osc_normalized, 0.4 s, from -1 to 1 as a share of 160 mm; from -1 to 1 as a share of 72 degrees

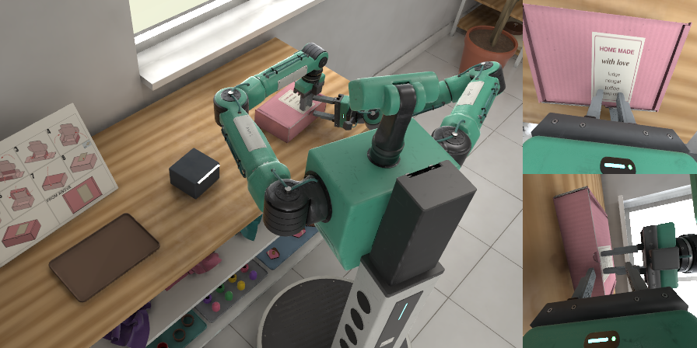R 572 -156 87, 77 62 -15, 12 9 99, 57. L 601 -129 79, 2 1 -100, 35 -94 0, 26. Base. Camera -606 701 1293, 59 -33 -74, -43 -90 5

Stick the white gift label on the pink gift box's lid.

[-0.058, -0.149, 0.077, -0.015, 0.023, -0.029, -0.19, 0.017, 0.024, 0.174, 0.000, 0.001, -0.002, -0.20, 0.000, 0.000, 0.000]
